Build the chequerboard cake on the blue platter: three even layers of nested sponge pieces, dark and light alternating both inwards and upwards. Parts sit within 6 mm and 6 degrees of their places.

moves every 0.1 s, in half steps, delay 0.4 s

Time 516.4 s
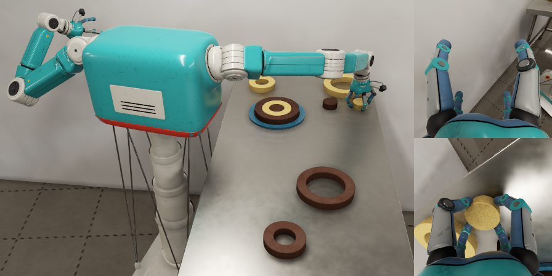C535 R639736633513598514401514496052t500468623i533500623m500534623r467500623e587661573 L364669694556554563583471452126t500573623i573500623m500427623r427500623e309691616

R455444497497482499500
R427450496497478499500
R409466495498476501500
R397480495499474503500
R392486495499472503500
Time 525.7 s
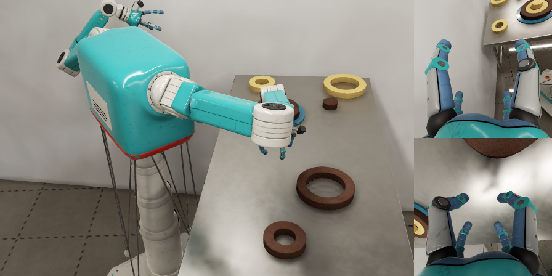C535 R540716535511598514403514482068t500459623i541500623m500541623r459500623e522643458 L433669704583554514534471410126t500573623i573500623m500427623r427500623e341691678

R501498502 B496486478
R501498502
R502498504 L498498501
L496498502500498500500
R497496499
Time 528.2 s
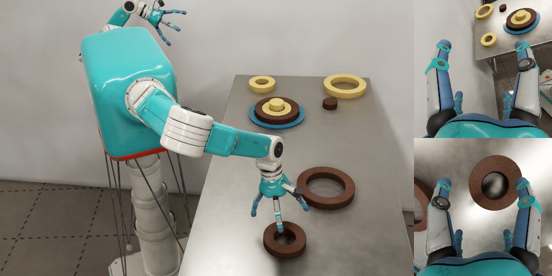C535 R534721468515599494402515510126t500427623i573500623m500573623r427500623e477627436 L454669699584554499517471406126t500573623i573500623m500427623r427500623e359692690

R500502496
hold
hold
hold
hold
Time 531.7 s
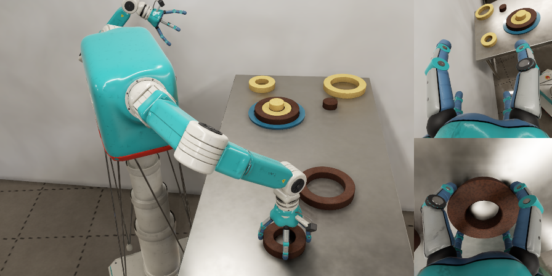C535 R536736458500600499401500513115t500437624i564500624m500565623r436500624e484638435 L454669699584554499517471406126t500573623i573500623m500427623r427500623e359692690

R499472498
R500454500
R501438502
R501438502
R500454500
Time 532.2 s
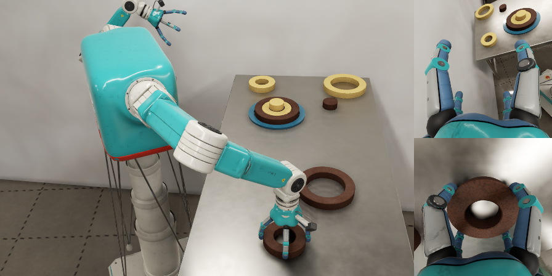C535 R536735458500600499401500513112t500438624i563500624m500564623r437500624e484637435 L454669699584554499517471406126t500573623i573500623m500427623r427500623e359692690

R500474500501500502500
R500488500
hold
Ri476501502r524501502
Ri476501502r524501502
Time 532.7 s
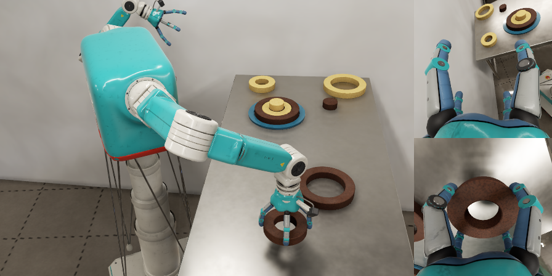C535 R536722458500600499401500513112t500438624i563500624m500564623r437500624e479630435 L454669699584554499517471406126t500573623i573500623m500427623r427500623e359692690

Ri476501501r524501501 B500500503
Ri476501501r523502501 B501500509
Ri476502501r523502501 B503500519
R498498501i476502502m499474502r523502502 B504501530
R501498502i476502502m499474502r524502502 L498498501 B505501541
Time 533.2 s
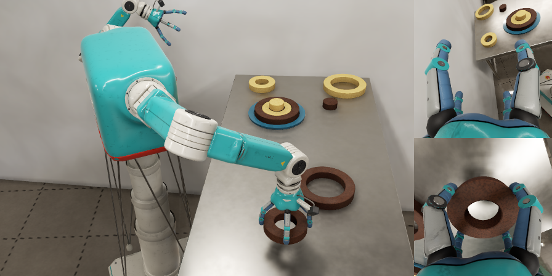C535 R536721458499600500401499513112t500438624i563500624m500564623r437500624e479629436 L454669699584554499517471406126t500573623i573500623m500427623r427500623e359692690

Ri476502502m499474502r524502502 B507501551
R501496502i476502502m499474502r524502502 L498498501 B508502560
Ri476502502m499474502r524502502 B509503567
Ri476502502m499474502r524502502 L497498499 B510504573
R501498502500498500500i476502502m499474502r524502502 B511505576
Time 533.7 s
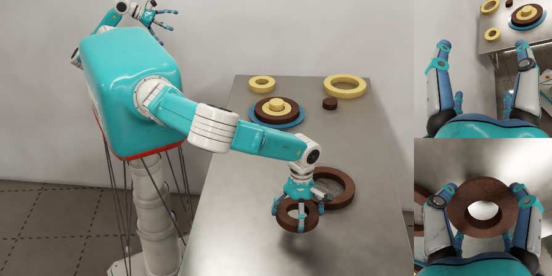C535 R548721470499600500400499504112t500438624i563500624m500564623r437500624e491630441 L443669702584554507526471408126t500573623i573500623m500427623r427500623e352692685

Ri476502501m499474501r524502501 B511506578
Ri476502501m499474501r524502501 B511507578
Ri476503502m499474502r523503502 B511508574
Ri476503502m499475502r523503502 L498498501 B511509570
Ri476503502m499475502r523503502 B510511566
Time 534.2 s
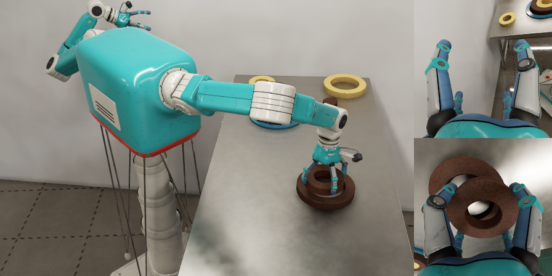C535 R575721508500600500403499477112t500438624i563500624m500564623r437500624e525630463 L413669705579554528549471418126t500573623i573500623m500427623r427500623e330692666

Ri476503502m499475502r524503502 B509512561
Ri476503502m499474502r524503502 B508513558
Ri476503502m499474502r524503502 B507515551
R499498498i476503502m499474502r523503502 B505516544
Ri476503502m499474502r523503502 B504517534
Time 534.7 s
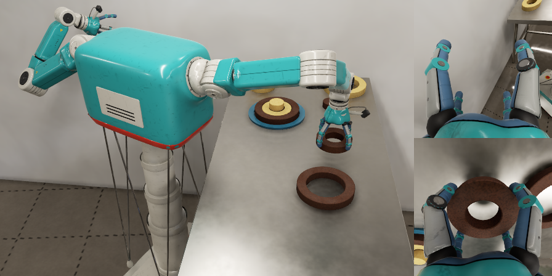C535 R593721558500600499414499449112t500438624i563500624m500564623r437500624e559630501 L380669699567554550571471436126t500573623i573500623m500427623r427500623e312692636

R498496496i476503502m499474502r523503502 L500498500 B502518527
R499496498i476503502m498474502r523503502 B500519518
Ri476503501m498474501r524503501 B499519511
R500496496502502499500i476503501m498474501r523503501 L500496496
Ri476503502m498474502r523504502
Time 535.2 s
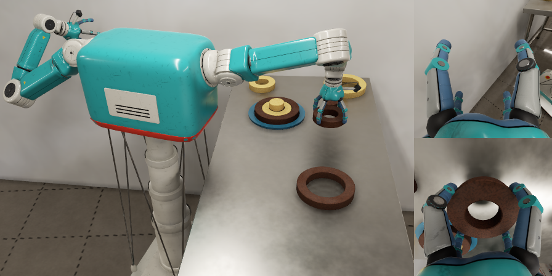C535 R597721594500600499425500433112t500438624i563500624m500564623r437500624e576630533 L361669689556554563582471451126t500573623i573500623m500427623r427500623e306692614

R498496496i476504502m498475502r523504502 L499498498
Ri476504502m498475502r523504502
Ri476504502m498475502r524504502
Ri476504502m498474502r524504502
Ri476504501m498474501r524504501
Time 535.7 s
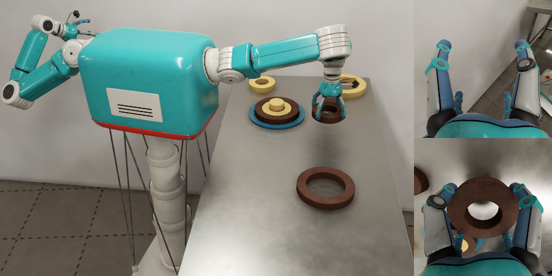C535 R597721598500600500426500432112t500438624i563500624m500564623r437500624e578629540 L359669689554554564584471453126t500573623i573500623m500427623r427500623e306692610

Ri476504501m498474501r524504501
Ri476504502m498474502r524504502
Ri476504502m498475502r524504502
R496496502i476504502m498475502r524504502 B500500500
R487490509i476504502m498474502r524504502
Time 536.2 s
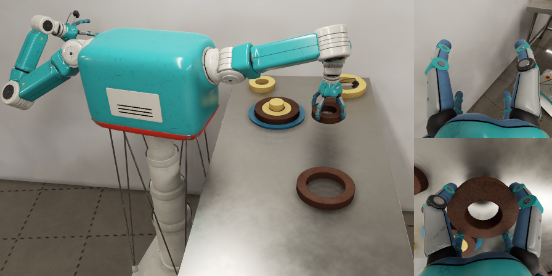C535 R597721598500600500426500432112t500438624i563500624m500564623r437500624e578629539 L359669689554554564584471453126t500573623i573500623m500427623r427500623e306692610

R471486523500502500500t500513501i476504501m498474501r524504501
R451480536500504500500i476504501m498474501r524504501 L498498496
R432480546500504500500i476504502m498474502r524504502
R424484557500504500500i476504502m498475502r524504502 L497498499
R420484562500504500500i476504502m498475502r524504502
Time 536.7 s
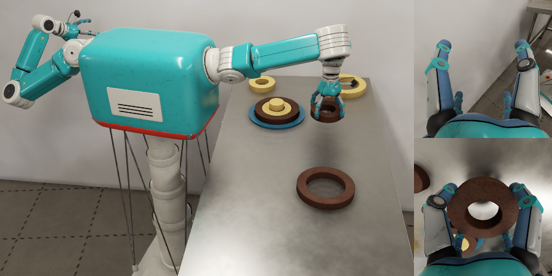C535 R595720600500600500426500433112t500438624i563500624m500564623r437500624e578629539 L360669690555554564583471453126t500573623i573500623m500427623r427500623e306692611

R417482561500506500500t500512502i476504502m498474502r524504502
R416484555500506500500i476504502m498474502r524504502
R418486554501506502500i476504502m498474502r524504502
R424492553i476504501m498473501r524504501 L501498502
R435502544500504500500i476504501m498473501r524504501 L504498503
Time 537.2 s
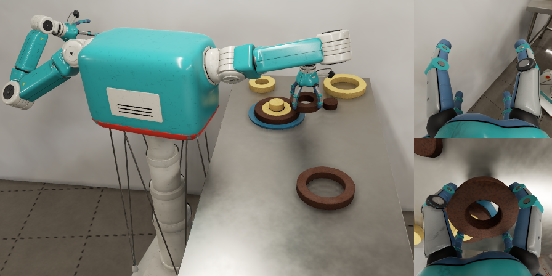C535 R576716613500600500424500435112t500438624i563500624m500564623r437500624e581635545 L359669689555554564584471453126t500573623i573500623m500427623r427500623e306692610

R450510534500504500500i476504501m498474501r524504501
R473516517i476504502m498475502r524504502
R489516506i476504502m498475502r524504501
R497510499i476504502m498475502r524504501
Ri476504502m498474502r524504502
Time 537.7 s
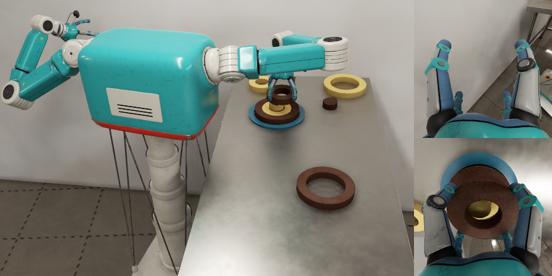C535 R556715627500600500421500439112t500437624i563500624m500563623r437500624e585647560 L359669689554554564584471453126t500573623i573500623m500427623r427500623e306692610

Ri476504501m498474501r524504501
Ri476504501m498474501r524504501
Ri476504502m498474502r524504501
Ri476504502m498475502r524504501
Ri476504502m498475502r524504501
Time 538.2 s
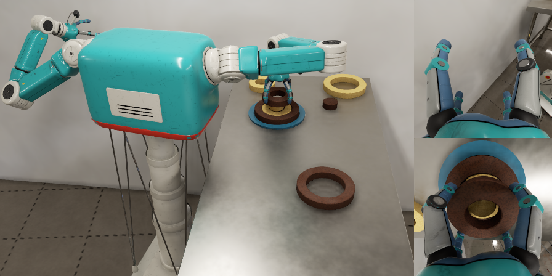C535 R554718628500600500420500440113t500437624i563500624m500564623r437500624e585651564 L359669689555554564584471453126t500573623i573500623m500427623r427500623e306692610

Ri476504502m498474502r524505501
Ri476505501m498474501r524505501
Ri476505501m498474501r524505501
R500498500i476505502m498474502r524505501
R498502501i476505502m498474502r524505501e499498507
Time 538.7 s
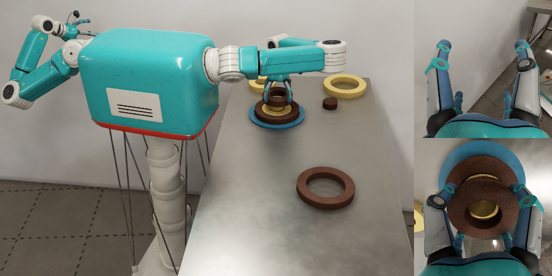C535 R554718628500600500420500439113t500437624i563500624m500564623r437500624e585651564 L359669689555554564584471453126t500573623i573500623m500427623r427500623e306692610

R496506502i476505502m498474502r524505501
R496508502i476505502m498474502r524505501
R498510501t499512501i476505502m498474502r524505501
R500510500i476505502m498474502r524505501
R501508497i476505502m498474502r524505501
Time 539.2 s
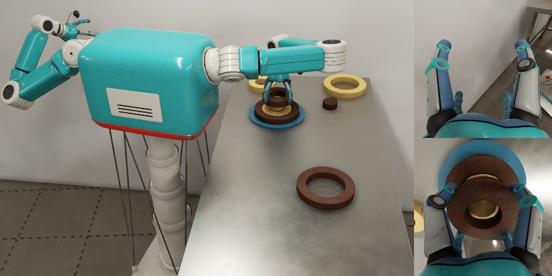C535 R553719629500600500420500439113t500437624i563500624m500564623r437500624e585651564 L359669689554554564584471453126t500573623i573500623m500427623r427500623e306692610

R501508497i476505502m498474502r524505502
R499508498i476505502m498474502r524505502
R500508500i476505502m497474502r524505502
R500508500i476505502m497473502r524505502
R500510500i476505502m497473502r524505502
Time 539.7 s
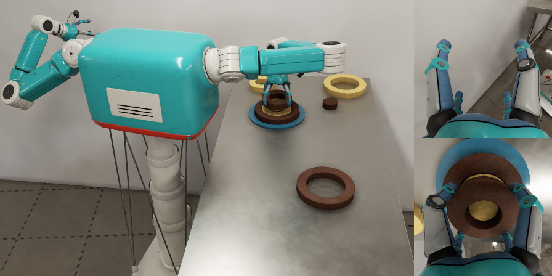C535 R553722629500600500420500439112t500437624i563500624m500564623r437500624e585652565 L359669689555554564584471453126t500573623i573500623m500427623r427500623e306692610

R499510498t499511502i476505502m497474502r524505501
R499508498i476505502m497474502r524505501
R500506500i476505502m497474502r524505502
R500504500i476505501m497473501r524505501
R500502500i476505502m497473502r524505501
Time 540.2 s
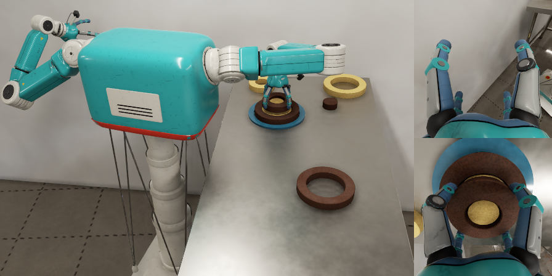C535 R553725629500600500420500439112t500437624i563500624m500563623r437500624e585654566 L359669689554554564584471453126t500573623i573500623m500427623r427500623e306692610

R499502498i476505502m497474502r524505501
Ri476505502m497474502r524505501
Ri476505502m497474502r524505501
R500498500i476505502m497473502r524505501
Ri476505502m497473502r524505501
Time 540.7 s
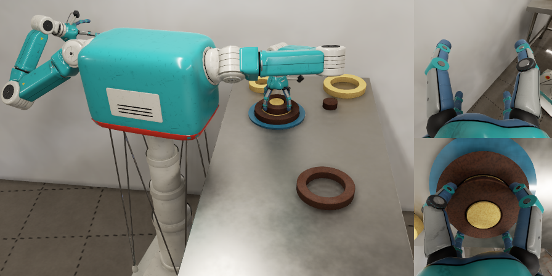C535 R553727629500600500420500439113t500437624i563500624m500563623r437500624e585655566 L359669689554554564584471453126t500573623i573500623m500427623r427500623e306692610

Ri476505502m497474502r524505501
Rt499510501i479503502m497475502r522503502
Rt500506502i492503502m498482503r507503502
Rt500499501i510502499m499495503r490502498
Rt500496501i527500489m500504501r479501494
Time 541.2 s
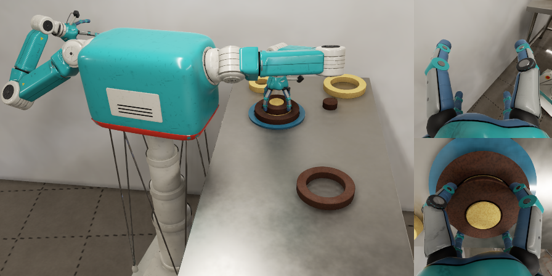C535 R553727629500600500420500439113t500437624i563500624m500563624r437500624e585656566 L359669689554554564584471453126t500573623i573500623m500427623r427500623e306692610

Rt500493500i526500489m500507500r470500486
Ri520500489m500508498r480500490
Rt500495499i512500492r489500493
Rm500503499r492500494
Ri505500496
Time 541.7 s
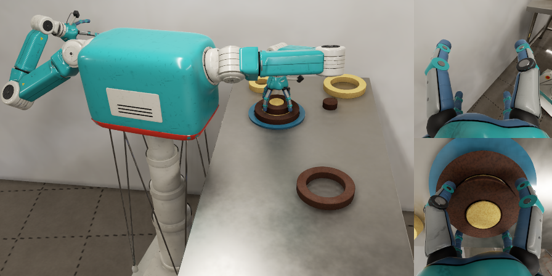C535 R553727629500600500420500439118t500434624i579500620m500566625r424500621e585655566 L359669689555554564584471453126t500573623i573500623m500427623r427500623e306692610

R499492498t500506499m500493500
R499472498t500512499m500488500
R504450503503502496500m500488500
R516432509508506493500t500510500m500489500
R530430518514508488500t500507500m500504500
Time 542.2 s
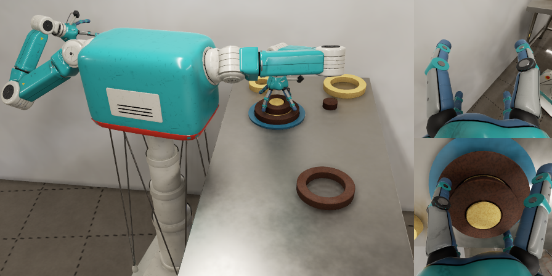C535 R553727629500600500420500439126t500428624i596500609m500573623r404500609e585656566 L359669689554554564584471453126t500573623i573500623m500427623r427500623e306692610

R546448525522508481500t500506500
R556470531526506477500t500505500
R557488530528506476500t500506500
R562496534529506477500t500507500
R576502543524508482500t500507500
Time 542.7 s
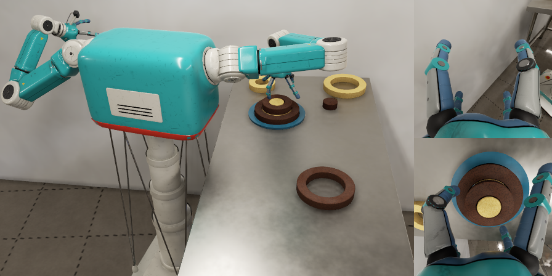C535 R558713632507599508418510443104t500444623i596500608m500561624r404500609e585648563 L359669689554554564584471453126t500573623i573500623m500427623r427500623e306692610

R589504550517510486500
R594506556510510492500
R594506556504510498500
R597504556498512501500t500502500
R596504555492512502500
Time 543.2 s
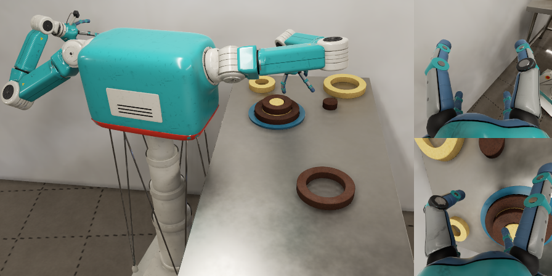C535 R577711643526592529419538455099t500453623i596500608m500566623r404500609e585646559 L359669689555554564584471453126t500573623i573500623m500427623r427500623e306692610

R591510555483512507500t500503500
R583518553480512509500
R569534542481512506500
R550548530486510503500t500501500
R526544515492506502500t500501500
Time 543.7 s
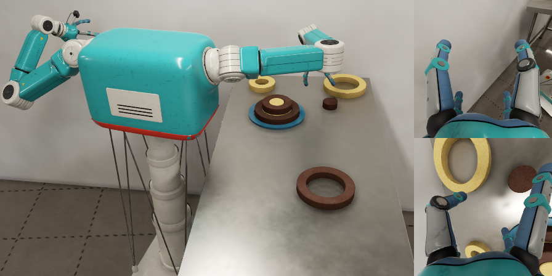C535 R603713658529592525415537463096t500456623i596500608m500566623r404500609e585653570 L359669689554554564584471453126t500573623i573500623m500427623r427500623e306692610

R512532505497504499500t500493500m500495501
Rt500499500i498500502m500485502r502500502
R499504498t500499500i499500500m500493500r500500499
Rt500505500m500491499
Ri501500499m500493498r499500499
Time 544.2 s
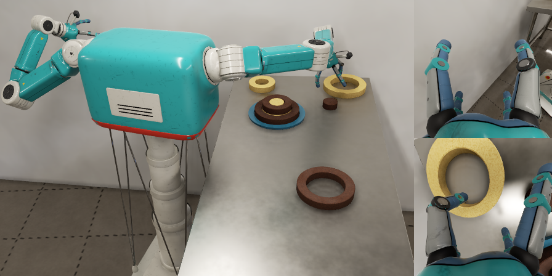C535 R616723666525596510410527466094t500458623i596500608m500566623r404500609e579662592 L359669689554554564584471453126t500573623i573500623m500427623r427500623e306692610

Rm500491499
Rt500503500m500489500
Rt500511500m500488500
Rt500512500m500488500
Rt500507500m500488500
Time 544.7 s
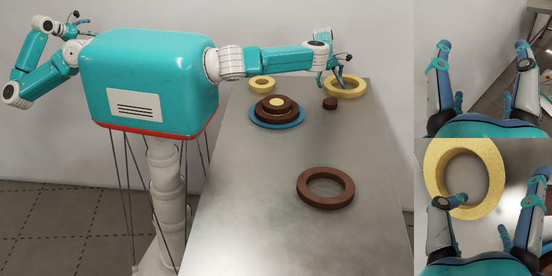C535 R616725666526596510410528466079t500458623i593500611m500551623r406500611e579663593 L359669689554554564584471453126t500573623i573500623m500427623r427500623e306692610

Rt500503500m500491500
Rt500507498i501500499m500491498r499500499
Rt500502500i502500498m500496500r498500498
Rt500503499i501500499m500495499
R501496497t500507498i499500500m500489497r501500500
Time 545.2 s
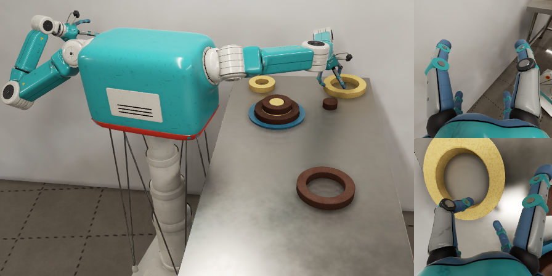C535 R616725666526596510410528466053t500469623i595500610m500536623r405500610e579663593 L359669689554554564584471453126t500573623i573500623m500427623r427500623e306692610

Rt500501500i502500498m500498500r498500498
Rt500497501i503500497m500502501r497500497
Ri503500497r498500498
Ri503500497m500503501r498500498
R498506501
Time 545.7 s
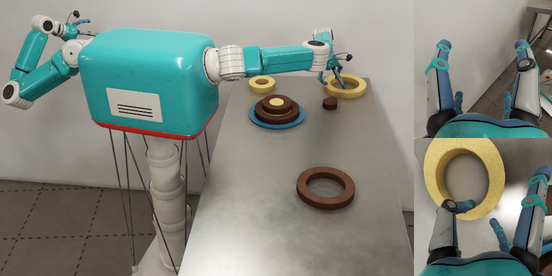C535 R616725666526596510410528466035t500476622i593500612m500525621r407500612e579663593 L359669689554554564584471453126t500573623i573500623m500427623r427500623e306692610

R495518503r498500498
R495532503i505500495r498500498
R496540502501500502500
R498538501 L499498498
R499526498i503500497
